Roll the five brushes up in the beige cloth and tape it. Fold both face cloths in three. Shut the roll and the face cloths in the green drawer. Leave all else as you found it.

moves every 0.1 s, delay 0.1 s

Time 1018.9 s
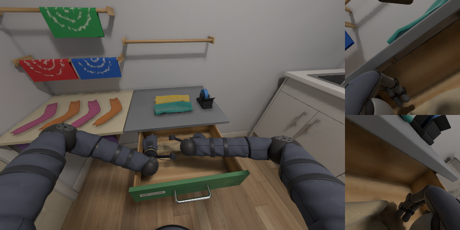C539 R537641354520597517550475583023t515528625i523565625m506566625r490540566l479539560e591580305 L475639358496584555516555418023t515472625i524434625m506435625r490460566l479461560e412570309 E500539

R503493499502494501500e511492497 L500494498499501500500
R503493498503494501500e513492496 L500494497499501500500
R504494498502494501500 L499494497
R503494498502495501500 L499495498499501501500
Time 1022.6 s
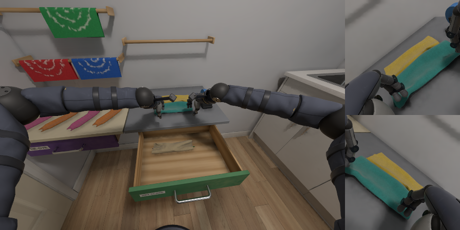C539 R527594383485598514471482594045t515517624i523577625m506577625r490540566l479539560e604546301 L485594377511598516495517402045t515483625i524423625m507423625r490460566l479461560e408538307 E500539

R497501522 L498501523499500500500
R497502521499500500500 L497503521499500500500e510501505
R497503520499501500500 L497503520
R497503517499500499500e484500509 L498502518499500500500
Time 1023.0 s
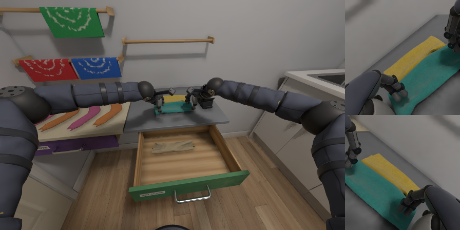C539 R526595392485598511470485594045t515517624i523577625m506577625r490540566l479539560e597547306 L484595387511598514495515401045t515483625i524423625m507423625r490460566l479461560e412539309 E500539

R498502513e488498506 L498501513
R499500509500500500500 L498501508
hold
hold
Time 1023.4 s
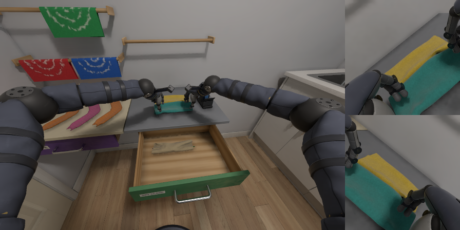C539 R525595396486598510470486594045t515517624i523577625m506577625r490540566l479539560e593547308 L484595391511598513495514401045t515483625i524423625m507423625r490460566l479461560e414540310 E500539

hold
R500502501 L500502501
R500504502500501499500 L500504502499500500500
R499508502499501498500 L500507503499500501500
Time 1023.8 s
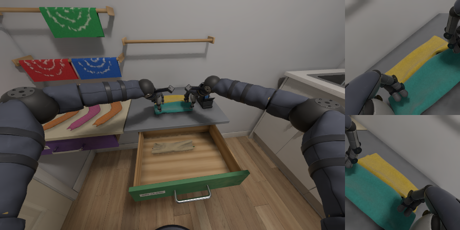C539 R525596396486599510470486595045t515517624i523577625m506577625r490540566l479539560e593547308 L484596391511599513495513401045t515483625i524423625m507423625r490460566l479461560e414541310 E500539

R499510503499500498500 L500510503499499502500
R499512503499500498500 L499512503498499502500
R499512503499500498500 L500513503498500502500
R500511503499500498500 L500511503
